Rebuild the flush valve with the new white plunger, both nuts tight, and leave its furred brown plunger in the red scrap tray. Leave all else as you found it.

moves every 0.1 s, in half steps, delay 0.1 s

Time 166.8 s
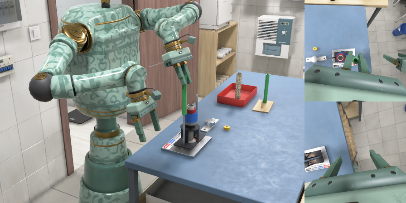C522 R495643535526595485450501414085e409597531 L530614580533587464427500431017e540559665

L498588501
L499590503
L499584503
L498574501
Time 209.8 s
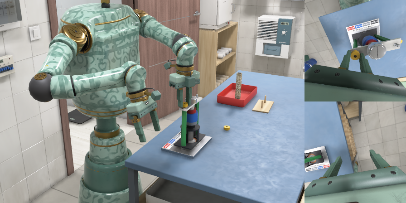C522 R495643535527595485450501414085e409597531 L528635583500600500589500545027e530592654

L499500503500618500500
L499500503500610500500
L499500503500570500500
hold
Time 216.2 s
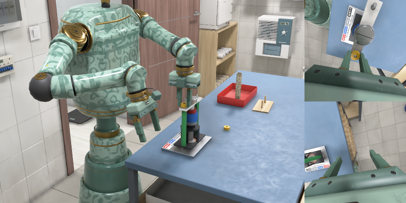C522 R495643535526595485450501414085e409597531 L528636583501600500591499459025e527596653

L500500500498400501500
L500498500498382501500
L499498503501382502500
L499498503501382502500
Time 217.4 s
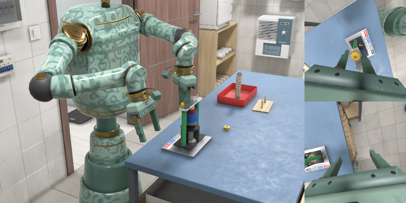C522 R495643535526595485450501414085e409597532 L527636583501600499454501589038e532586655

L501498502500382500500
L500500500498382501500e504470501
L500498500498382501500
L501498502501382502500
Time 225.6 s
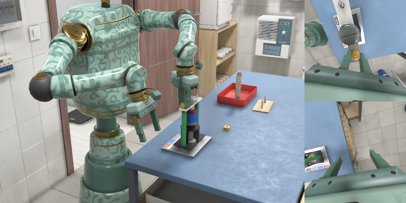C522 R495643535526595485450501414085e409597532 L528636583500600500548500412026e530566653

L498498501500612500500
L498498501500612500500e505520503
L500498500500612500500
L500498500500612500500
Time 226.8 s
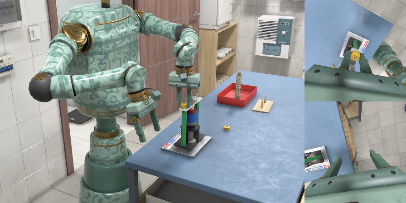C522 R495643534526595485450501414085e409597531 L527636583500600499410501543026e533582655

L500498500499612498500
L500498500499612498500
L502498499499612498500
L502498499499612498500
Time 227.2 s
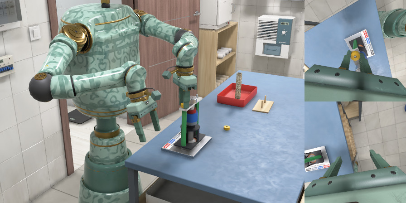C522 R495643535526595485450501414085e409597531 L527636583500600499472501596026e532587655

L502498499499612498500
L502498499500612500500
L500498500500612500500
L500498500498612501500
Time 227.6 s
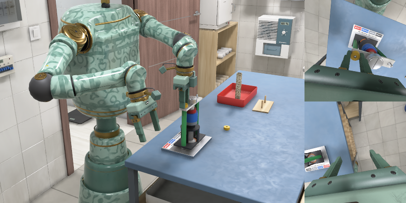C522 R495643535527595485450501414085e409597531 L527636583500600500552500585026e530591654

L500498500498606501500
L500498500498570501500
hold
L498498501500508500500
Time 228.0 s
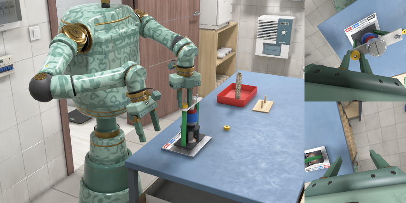C522 R495643535526595485450501414085e409597531 L528636582500600499594500533027e529594654

hold
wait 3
L499498503
hold
hold
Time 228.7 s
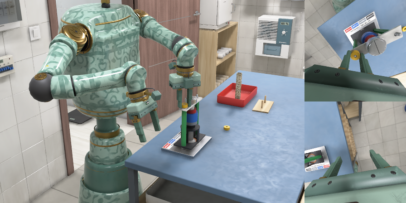C522 R495643535526595485450501414085e409597531 L528636582500600499595500531027e529594654

L497498503500534500500
L497498503500566500500
L499498503500578500500
L498498501500576500500
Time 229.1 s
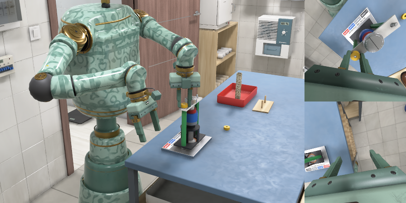C522 R495643535526595485450501414085e409597531 L528636583500600500600500501027e528595654

L498498501500576500500
L498498501500572500500
L498498501498546501500
hold
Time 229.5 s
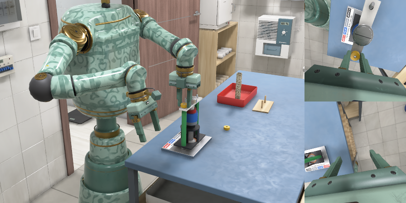C522 R495643535526595485450501414085e409597531 L528636583501600500588499452027e527597653

L496500501500506500500
hold
L496500501500504500516
hold
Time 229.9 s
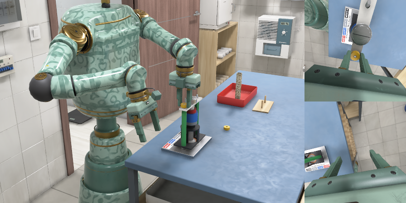C522 R495643535526595485450501414085e409597531 L528636583501600500586499449032e527597653

hold
hold
L501494502
L501476504500498500500
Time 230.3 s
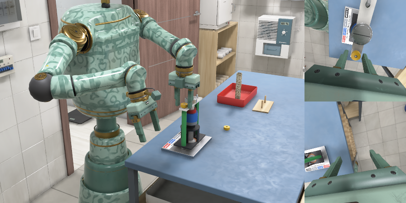C522 R495643535526595485450501414085e409597531 L527636583501600500585499448042e527597653

L504458505500492500500
L511458509500476500500
L518466517500462500500
L522476522501454502500
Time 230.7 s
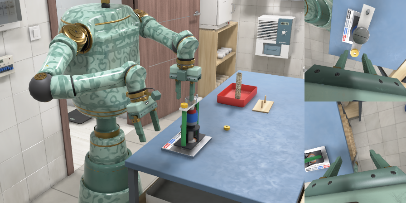C522 R495643535527595485450501414085e409597531 L529629584501600499591499459042e529593654

L524484524501448502500
L528488529500436500500
L534488535500422500500
L541488542500410500500
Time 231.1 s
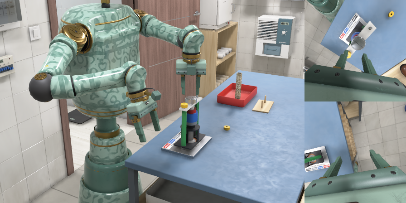C522 R495643535527595485450501414085e409597531 L535625590500600499600500502042e536589659

L546488544500402500500
L548490545500400500500
L546492544501400502500
L546494544501400502500
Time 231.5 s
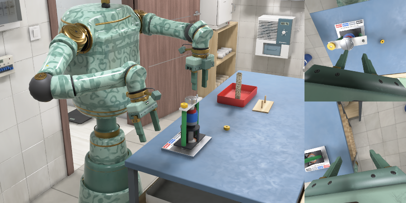C522 R495643535527595485450501414085e409597531 L545623600501600499573500568042e544583669

L546496546500400500500
L543500543500406500500
L539502538500412500500
L536504535500418500500
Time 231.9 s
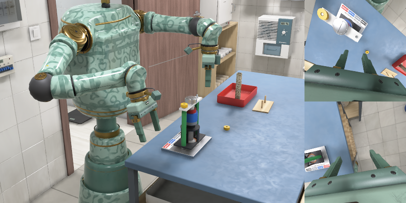C522 R495643535526595485450501414085e409597531 L554623609501600499510501600042e550577680

L534508533501420502500
L531514530501420502500
L527518527500420500500
L525522526500418500500
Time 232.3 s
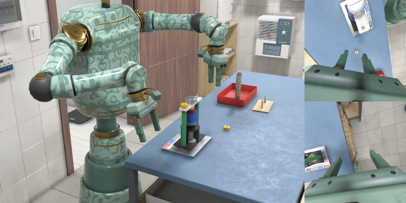C522 R495643535526595485450501414085e409597531 L561626616500600499451501587042e553574687

L522528524500418500500
L522534522500420500500
L519538519500420500500
L518544517500416500500
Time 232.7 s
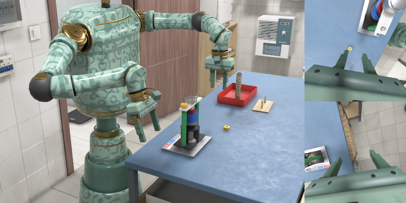C522 R495643535526595485450501414085e409597531 L566632621501600499409501542042e554574692

L516548516500412500500
L516554518500408500500
L519556519500402500500
L519558519500400500500
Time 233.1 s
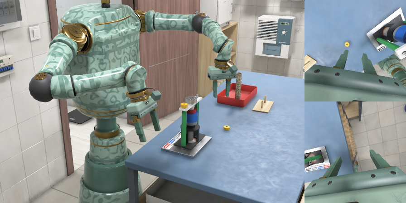C522 R495643535526595485450501414085e409597531 L570644624501600500403501476042e555576693

L517560520500400500500
L516560518498400501500
L518558517498400501500e499512498
L519558519500398500500
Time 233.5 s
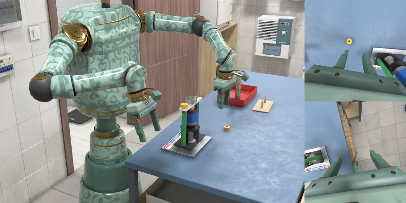C522 R495643535526595485450501414085e409597531 L574657628500600500446500416042e555580694

L518556517500400500500
L516554516500408500500
L513548515500420500500
L510536512499438498500
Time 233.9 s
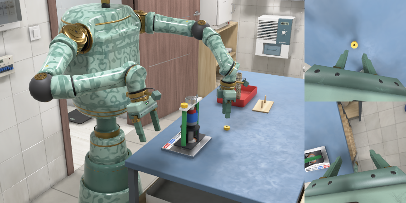C522 R495643535526595485450501414085e409597531 L578669632499600501515501401042e554584693

L507524508499456498500
L504512505500476500500
hold
hold
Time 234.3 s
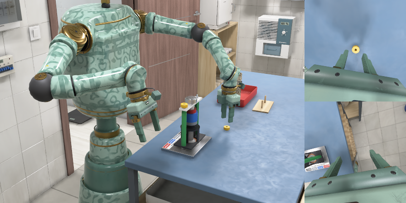C522 R495643535526595485450501414085e409597531 L579674634499600501542501409042e554587692

hold
hold
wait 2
L500524500
L500548500
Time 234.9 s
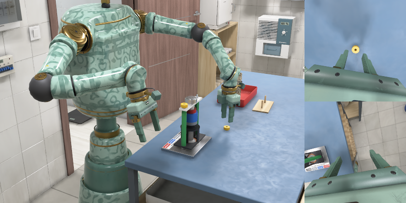C522 R495643535526595485450501414085e409597531 L580675633500600500542501409042e554587692

L498552501499502498500
L499542498
L500524500
hold
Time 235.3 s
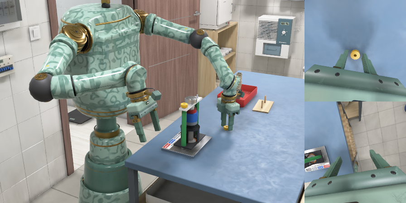C522 R495643535526595485450501414085e409597531 L580685633500600501541500409042e551594689

hold
L500498500500500500460
L500500500500500500460
L498500501500500500460
hold
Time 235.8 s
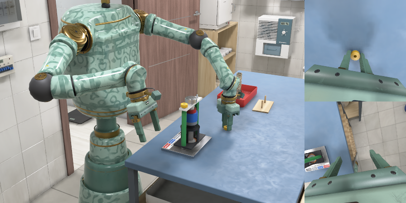C522 R495643535526595485450501414085e409597531 L580685633500600500541500409026e551594689

L498496501
L497472499
L494444496e512456511
L482422489e512442513
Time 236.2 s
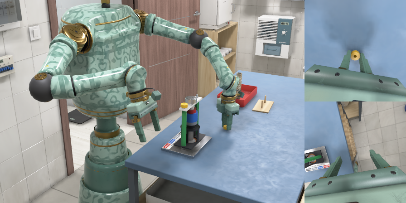C522 R495643535526595485450501414085e409597531 L579683633500600500541500409026e552593690

L467408481500502500500e511434509
L456396474500504500500e507424502
L453388471501506502500
L450384468501506502500
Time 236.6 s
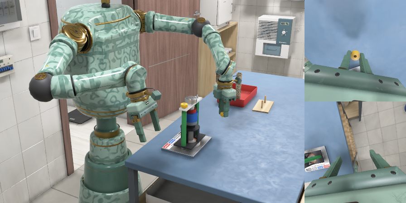C522 R495643535526595485450501414085e409597531 L573664629501600500540499408026e554578692

L450384468501504502500
L451390472501504502500
L456400474501504502500
L465422477500504500500
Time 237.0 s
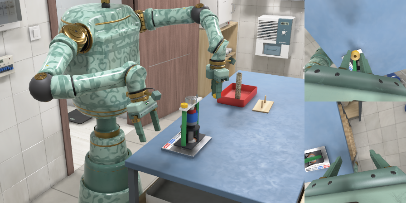C522 R495643535526595485450501414085e409597531 L563640623501600500536499407026e553563691

L471444482
L471466480500502500500
L463486476
L452506469500502500500
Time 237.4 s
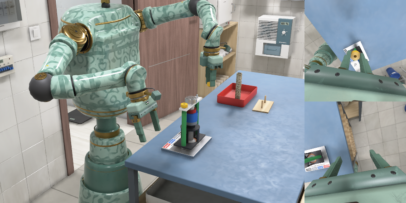C522 R495643535526595485450501414085e409597531 L556627618501600500534499406026e550555688

L442520464500504500500
L445522467
L458518474500502500500
L477510486
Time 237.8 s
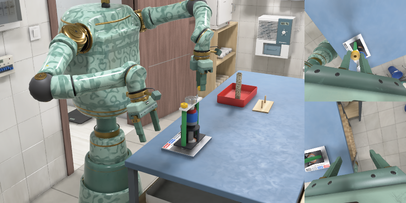C522 R495643535526595485450501414085e409597531 L545630611501600500532500405026e547555680

L492502496
hold
hold
hold
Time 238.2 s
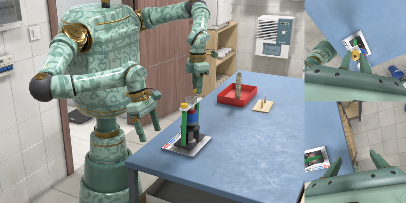C522 R495643535526595485450501414085e409597531 L542631609501600500532500405026e546556678

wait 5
L501500502
hold
L500500500
hold
hold
L498502501
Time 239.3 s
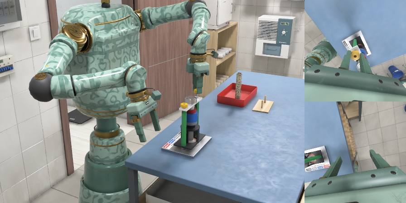C522 R495643535526595485450501414085e409597531 L542631609501600500532500405026e546556678

L499504503499500503500
L501508502
L500510500
L500510500
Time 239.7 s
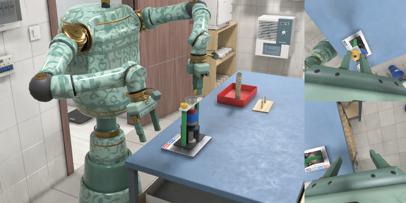C522 R495643535526595485450501414085e409597531 L543633609500600500532500405026e547557678

L500510500
L500510500
L498508501
hold
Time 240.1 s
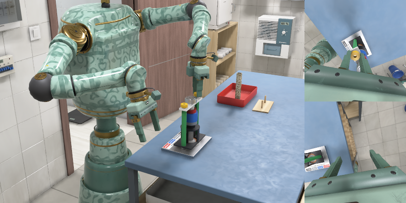C522 R495643535526595485450501414085e409597531 L542635609500600500532500405026e547558678

L500502500
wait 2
L500502500500550500500
L500502500500600500500
L500502500500618500500
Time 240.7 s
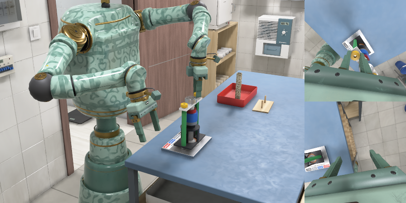C522 R495643535526595485450501414085e409597531 L542635609500600500508500400026e548560678

L500502500500618500500
L498502501500620500500
L498502501500620500500
L500502500500620500500
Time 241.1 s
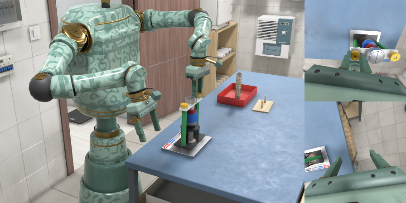C522 R495643535526595485450501414085e409597531 L542635609500600500428500431026e550568679

L500502500500620500500
L501502502497620499500
L501502502498618501500
L501502502500620500500
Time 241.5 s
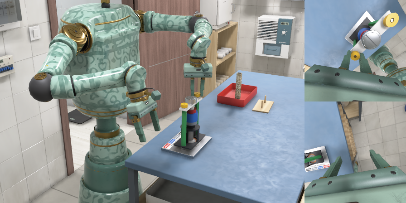C522 R495643535527595485450501414085e409597531 L542635609500600499401500513026e550575680

L501502502499620498500
L501502502499620498500
L501502502499620498500
L503502501499620498500
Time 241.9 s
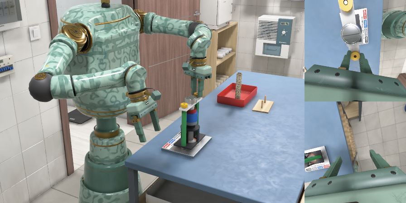C522 R495643535526595485450501414085e409597531 L542635609500600500447500585026e550582680

L503502501497620499500
L502502499497620499500
L502502499497620499500
L502502499497620499500
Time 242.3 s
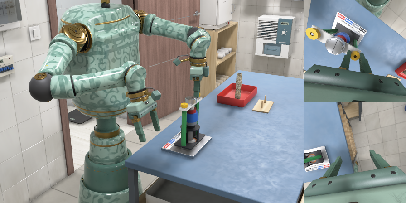C522 R495643535527595485450501414085e409597531 L542635609500600500533500594026e549589680

L502502499497620499500e488540495
L502502499500620500500
L502502499500620500500
L502502499498618501500
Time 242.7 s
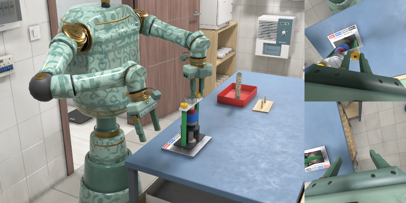C522 R495643535527595485450501414085e409597532 L542635609500600500594500534026e547596679

L501502497498612501500e483538493
L499502498498570501500
L499502498498526501500
hold
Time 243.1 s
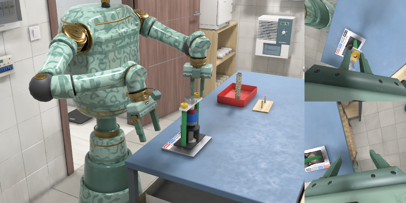C522 R495643535526595485450501414085e409597531 L543635609500600500596500471026e544602677

hold
L500500500500500500500
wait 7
L500500500500492500512
L500500500500454500500
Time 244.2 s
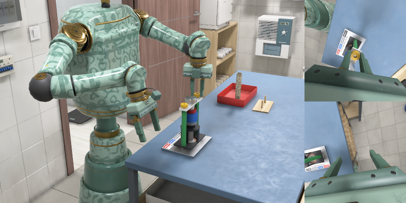C522 R495643535526595485450501414085e409597531 L543635609500600500596500470026e544602677

L499500498500412500500
L500500500500392500500
L500500500500388500500e511476507
L500498500500388500500
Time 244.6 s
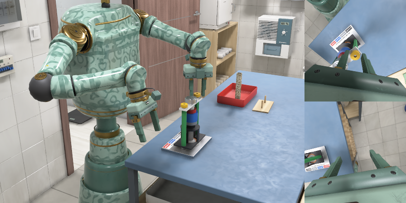C522 R495643535526595485450501414085e409597531 L543635609500600500597500524038e546597679

L498498501500388500500
L499498503498388501500
L501498502498390501500
L500498500500390500500
